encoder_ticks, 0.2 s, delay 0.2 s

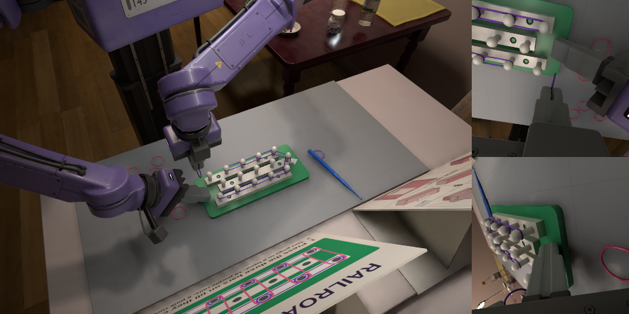R joints 72 68 70 109 -38 -27 -165, 444 -157 32, 20 76 -62, -15 -60 -78, 0. L joints 86 -9 80 69 -52 -100 95, 409 -140 104, -14 3 -99, -24 -97 0, 2. Torso joints 821. Base. Camera 760 -313 612, -48 38 -79, 64 77 -1
2873,2818,2842,3283,1612,1740,175,0,3025,1941,2953,2838,1458,912,3127,2,821,0,0,2048

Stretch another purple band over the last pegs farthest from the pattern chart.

2871,2806,2833,3272,1603,1744,181,0,3024,1936,2952,2826,1460,908,3118,3,820,0,0,2048
